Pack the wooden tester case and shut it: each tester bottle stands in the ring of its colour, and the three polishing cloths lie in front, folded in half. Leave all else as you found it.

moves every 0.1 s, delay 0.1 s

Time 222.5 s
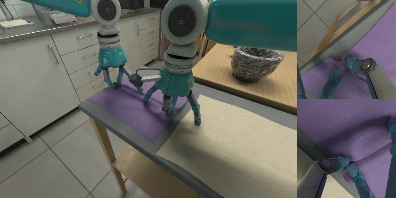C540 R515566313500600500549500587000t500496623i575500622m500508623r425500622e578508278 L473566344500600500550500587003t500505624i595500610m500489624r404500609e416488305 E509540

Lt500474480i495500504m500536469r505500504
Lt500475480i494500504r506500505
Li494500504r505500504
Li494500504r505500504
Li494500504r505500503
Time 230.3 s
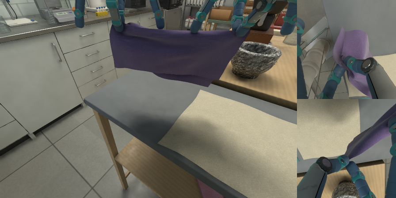C540 R539516312499600500502500600000t500496623i575500622m500508623r425500622e602477279 L486516319499600500502500600000t500504623i575500622m500491623r425500622e415459305 E509540

L500498498 B441500517
B437500518
Lm500535470 B436500519
B437500520
R500499500 B441501520
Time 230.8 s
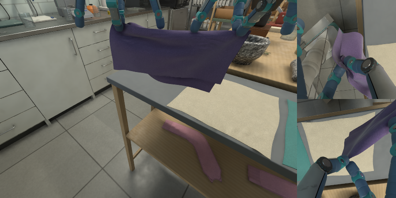C540 R539516312499600500502500600000t500496623i575500622m500508623r425500622e602477279 L486516319500600500502500600000t500504623i575500622m500491623r425500622e415459306 E509540

B446501521
B454501522
B464501521
B475501519
B487501517
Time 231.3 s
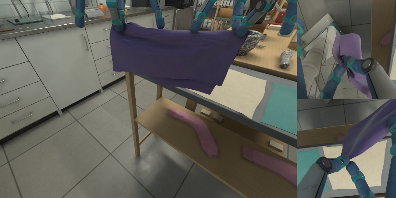C540 R539516312499600501502499600000t500496623i575500622m500508623r425500622e602477280 L486516319500600500502500600000t500504623i575500622m500491623r425500622e415460306 E509540

B496502510
B500502499
B501502487
B501502475
R500498497 L501498498 B500502464
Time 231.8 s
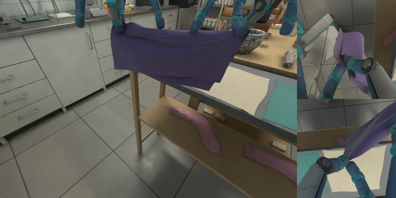C540 R539516312499600500503500600000t500496623i575500622m500508623r425500622e602477279 L486516319500600500502500600000t500504623i575500622m500491623r425500622e415459305 E509540

B500501458
R501499499 B501499453
B501498448
R501499501 B501496441
B501494438
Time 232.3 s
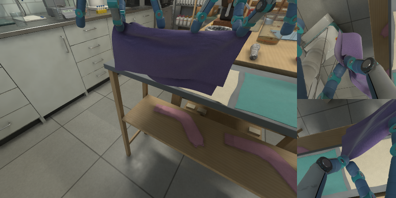C540 R539516312499600500503500600000t500496623i575500622m500508623r425500622e603477279 L487516319500600500502500600000t500504623i575500622m500491623r425500622e415460306 E509540

L501499500 B501492434
L501499500 B501490430
B501487427
R501499499 B501485426
B500482426
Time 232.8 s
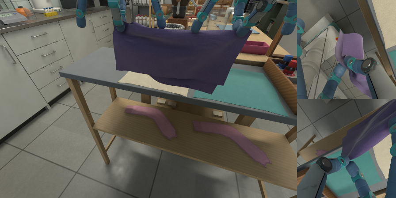C540 R539516312499600500502500600000t500496623i575500622m500508623r425500622e605477276 L487516319499600500502500600000t500504623i575500622m500491623r425500622e418460309 E509540

B499479427
B499476427
B499473424
L501499500 B498470424
R500499500 B499467424
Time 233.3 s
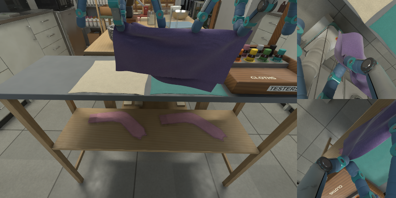C540 R539516312499600500502500600000t500496623i575500622m500508623r425500622e603477279 L487516319499600500502500600000t500504623i575500622m500491623r425500622e415460306 E509540

B500464419
R502499500 B502461423
B504459428
B506457436
B507454456
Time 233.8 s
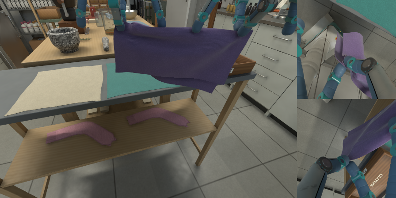C540 R539516312499600500502500600000t500496623i575500622m500508623r425500622e603477279 L487516319500600500502500600000t500504623i575500622m500491623r425500622e416460306 E509540

B506452465
R498499500 B505450472
B505448477
B504446481
B504444490
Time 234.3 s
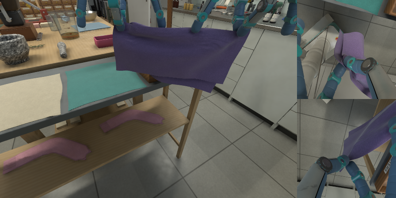C540 R539516312499600500502500600000t500496623i575500622m500508622r425500622e603477279 L487516319499600500502500600000t500504623i575500622m500491623r425500622e416460307 E509540

B503444492
B502443499
B502442506
B504442504
R500498499 B513442510
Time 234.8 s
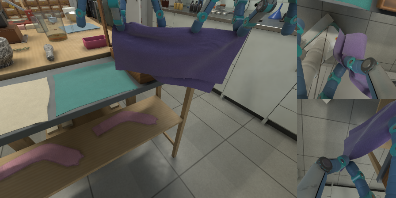C540 R539516312499600500502500600000t500496623i575500622m500508622r425500622e604477279 L487516319500600500502500600000t500504623i575500622m500491623r425500622e417460307 E509540

L501499500 B525442533
R499500504 B536444549
R497500502 B546446562
L499500501 B553448570
B559452575
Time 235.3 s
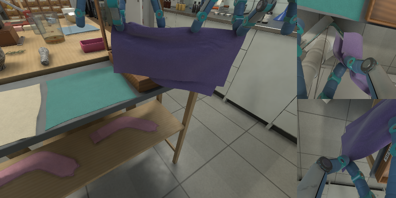C540 R539516312499600500502500600000t500496623i575500622m500508622r425500622e603477280 L487516319499600500502500600000t500504623i575500622m500491623r425500622e415460306 E509540

L499499501 B563455579
R499499502 B564458581
L499499499 B562461578
R499498499 B559464573
B554466567
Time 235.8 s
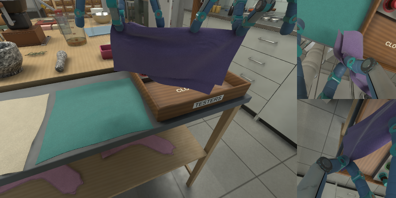C540 R539516312499600500502500600000t500496623i575500622m500508623r425500622e602477279 L486516319499600500502500600000t500504623i575500622m500491623r425500622e415459306 E509540

B546469561
B537470554
B526472544
B514472534
hold
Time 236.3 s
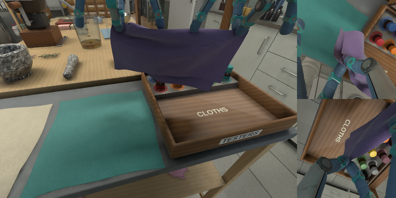C540 R538516312499600500502500600000t500496623i575500622m500508623r425500622e602477279 L486516319499600500502500600000t500504623i575500622m500491623r425500622e415459305 E509540

R499498497 L498498498
L501499499
hold
hold
hold
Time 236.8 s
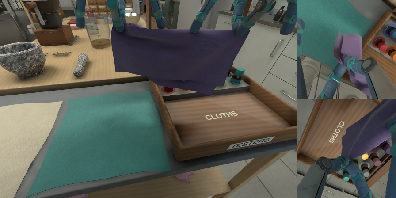C540 R539516312499600500502500600000t500496623i575500622m500508623r425500622e602477279 L487516319499600500502500600000t500504623i575500622m500491623r425500622e415460306 E509540

hold
L501498499
hold
B500500500
hold
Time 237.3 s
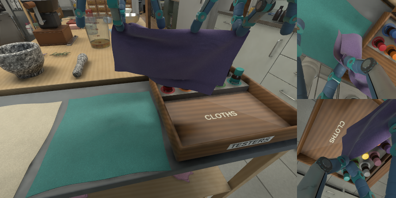C540 R539516312499600500502500600000t500496623i575500622m500508623r425500622e602477279 L487516319499600500502500600000t500504623i575500622m500491623r425500622e415460306 E509540

L500498496
R498499500 L498499499
R497500503500499500500 L497500502500499500500 E497500
E479500
R500497496 E448501
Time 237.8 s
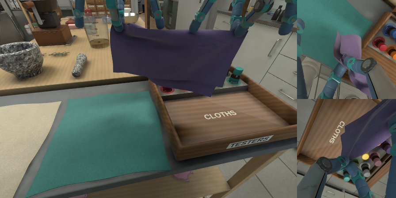C540 R538516312499600500502500600000t500496623i575500622m500508623r425500622e602477279 L486516319499600500502500600000t500504623i575500622m500491623r425500622e414459305 E508540

R502498497 L502498497 E415503
R502499500500501500500 L502499500500501500500 E393504
E388504
E404503
E435502
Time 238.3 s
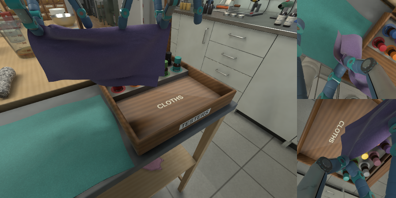C541 R495515321499600500456500590000t500496623i575500622m500508623r425500622e567476321 L446516303499600500456500590000t500504623i575500622m500491623r425500622e389459257 E481541

hold
hold
L500499500
hold
hold
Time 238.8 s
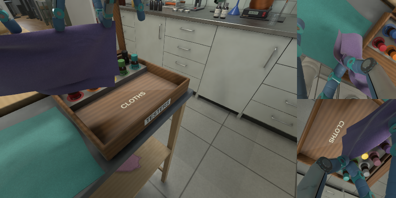C541 R480515319499600500441500581000t500496623i575500622m500508623r425500622e551476331 L434515293499600500441500581000t500504623i575500622m500491623r425500622e385459239 E471541

hold
R501499499
hold
hold
hold
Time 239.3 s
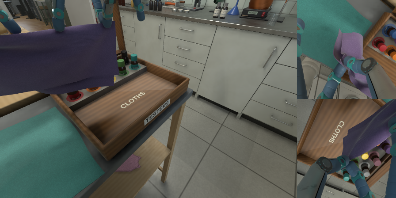C541 R480515319499600500441500581000t500496623i575500622m500508623r425500622e551476331 L434515293499600500441500581000t500504623i575500622m500491623r425500622e385459239 E471541

hold
hold
hold
hold
hold
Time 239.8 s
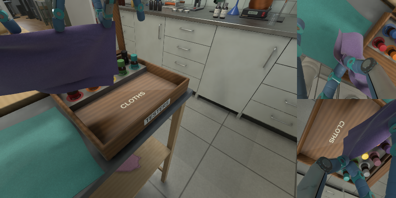C541 R480515319499600500441500581000t500496623i575500622m500508623r425500622e551476331 L434515293499600500441500581000t500504623i575500622m500491623r425500622e385459239 E471541

hold
R502499504500499500500 L503499502500499500500
R503499510500497500500 L506500505500497500500
R506500518500495500500 L511500510500495500500
R508501523500494500500 L514501513500493500500
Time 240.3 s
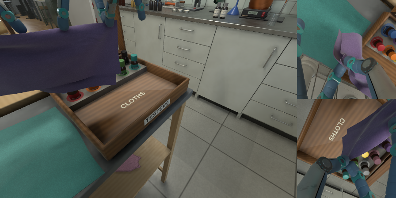C541 R481516322499600500439500579000t500496623i575500622m500508623r425500622e551476332 L436516295499600500439500579000t500504623i575500622m500491623r425500622e387459240 E471541

R508502527500492500500 L517501516500492500500
R508502530501491500500 L518501517500492500500
R509502531501491500500 L519501518501492500500
R509502530501492500500 L519502518501491500500
R509501530501492501500 L519502518500491500500
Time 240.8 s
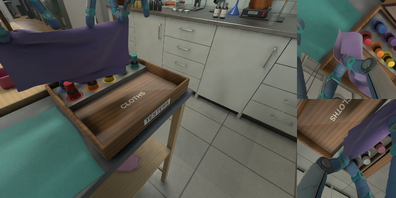C541 R485517338500600500428500569000t500496623i575500622m500508623r425500622e556476332 L445517304500600500428500569000t500504623i575500622m500491623r425500622e396460249 E471541

R508501530500492501500 L518501518500492500500
R507501528500492500500 L518501517501492500500
R507501525501492500500 L516501515501493500500
R505501518501494500500 L512501511500495500500
R503500511501497500500 L508500507500496500500
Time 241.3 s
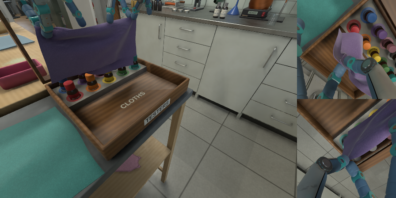C541 R489519353499600500418499558000t500496623i575500622m500508623r425500622e559476332 L454519314500600500419500558000t500504623i575500622m500491623r425500622e408462256 E471541

R501499505 L505499503
R501498501500499500500
hold
hold
hold
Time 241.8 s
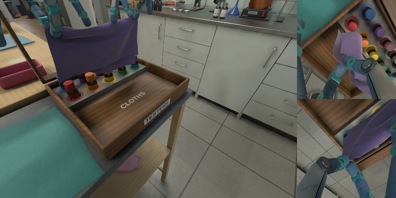C541 R490519355499600500417500556000t500496623i575500622m500508623r425500622e558476332 L456519315500600500417500556000t500504623i575500622m500491623r425500622e411462258 E471541

hold
R500498498 L500498499
hold
hold
hold
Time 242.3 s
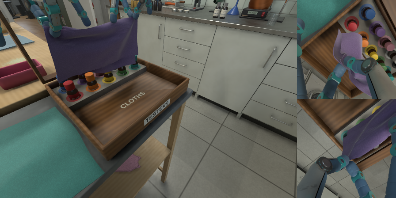C541 R490519355499600500417500556000t500496623i575500622m500508623r425500622e558475332 L456519315500600500417500556000t500504623i575500622m500491623r425500622e411462258 E471541

hold
R501501499 L501501499
R501504499 L501504498
R501509498 L501509498
R501513498 L502513498
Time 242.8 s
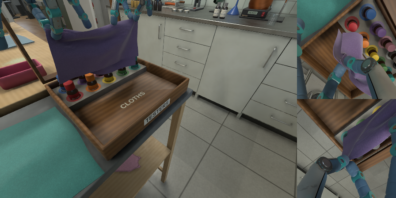C541 R490520355499600500417500556000t500496623i575500622m500508623r425500622e559476332 L456521315500600500417500556000t500504623i575500622m500491623r425500622e410463258 E471541

R503515497 L503515497
R505515495 L505516496
R507514493 L507515494
R509513492 L509513491
R511513491 L510512490
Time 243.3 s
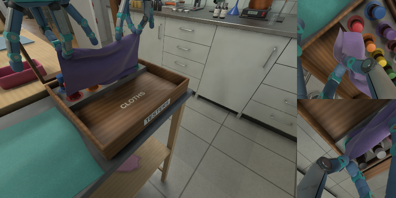C541 R492529353499600500417500556000t500496623i575500622m500508623r425500622e561481332 L458529313499600500417500556000t500504623i575500622m500491623r425500622e411467258 E471541

R511511490 L511511491
R511511490 L511511491
R511511490 L511511490
R511511490e512503499 L511511490
R511510490 L511510490
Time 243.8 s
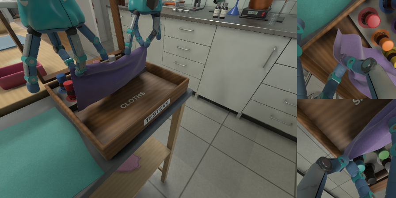C541 R498537348499600500417500556000t500496623i575500622m500508623r425500622e570485331 L464537308499600500417500556000t500504623i575500622m500491623r425500622e412471259 E471541

R510509491 L510510490
R510509492 L509509492
R508507493 L507506494
R505504495 L505504495
L503501497
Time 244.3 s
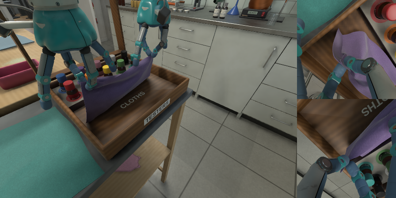C541 R503542344499600500417499556000t500496623i575500622m500508623r425500622e574487331 L468542304499600500417500556000t500504623i575500622m500491623r425500622e413474259 E471541

hold
hold
hold
hold
L498495501
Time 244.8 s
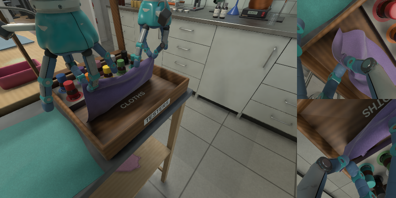C541 R503542344499600500417500556000t500496623i575500622m500508623r425500622e574487331 L469542304499600500417500556000t500504623i575500622m500491623r425500622e413474259 E471541

L494492504
L490492508
L488493511
L488495512
L489498510
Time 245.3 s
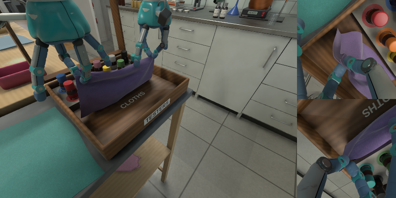C541 R503542344499600500417500556000t500496623i575500622m500508623r425500622e574487331 L464539308500600500417500556000t500504623i575500622m500491623r425500622e412473259 E471541

R502500498 L494502506
R503501496 L498506501
R505503495 L504508496
R507505494 L508509493
R509507492 L511511491
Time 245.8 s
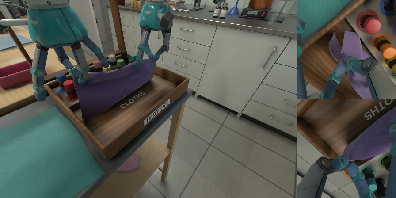C541 R504543343499600500417500556000t500496623i575500622m500508623r425500622e576488330 L463542310500600500417500556000t500504623i575500622m500491623r425500622e412474259 E471541

R510509491 L512511489
R510509491 L513511488
R510509491 L513511489
R510509491499500500500 L512511489
R510509491 L512510488
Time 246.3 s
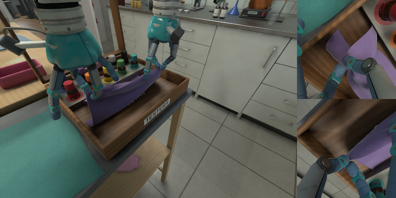C541 R509549339499600500417500556000t500496623i575500622m500508623r425500622e581490329 L469549305499600500417500556000t500504623i575500622m500491623r425500622e414478259 E471541

R510510491 L512510489
R509509491 L512510489
R509508491 L511508490
R508507493 L510506491
R507505494 L508505493
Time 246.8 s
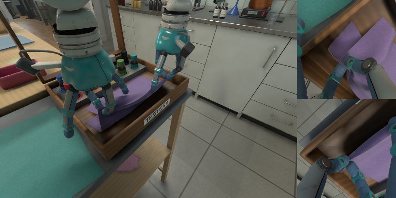C541 R514555334499600499417500556000t500496623i575500622m500508623r425500622e586492327 L475555299499600500417499556000t500504623i575500622m500491623r425500622e417481260 E471541

R505503496 L506503495
L503501497
L501499498
hold
hold
